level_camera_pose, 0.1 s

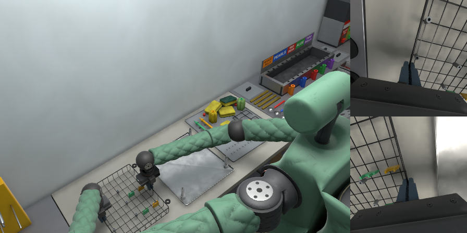R -210 1310 961, 0 100 0, 78 0 62, 4. L -426 1311 790, 1 100 0, 78 0 62, 4. Base. Camera 2171, -4 66 75, 100 6 0
R448827490500600500578500562004 L393828447501600500578500562004 B500500500

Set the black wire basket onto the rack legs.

R449817492500600500578500562000 L396817449501600500578500562000
